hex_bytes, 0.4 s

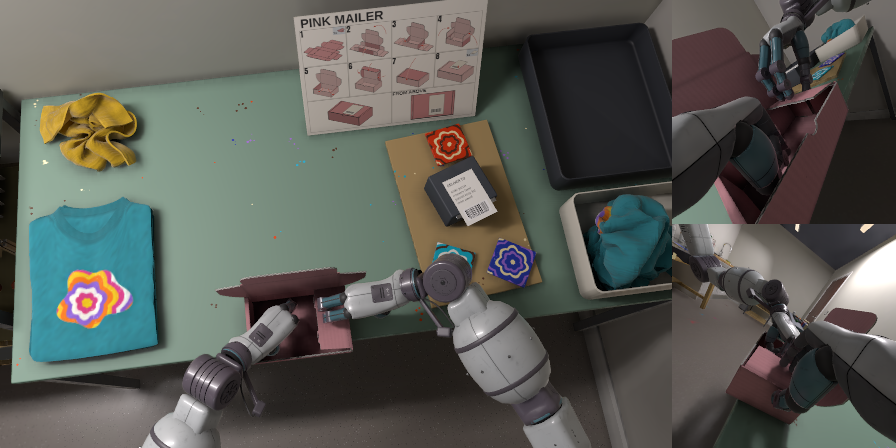R 14 1245 191, -43 90 -5, -89 -44 -11, 46, tips 21 24 154, 30 91 155, 6 91 154. L -102 1309 181, 22 93 28, -58 36 -74, 0, tips 30 -54 100, 25 -63 154, 8 -54 93. Base. Camera 2106, 0 95 30, 100 0 0

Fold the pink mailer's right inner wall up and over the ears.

7FD7DF8F39D58057FC9B88008008008077EE800800800800800800800800800800FFF800800800800800800800800800800800800
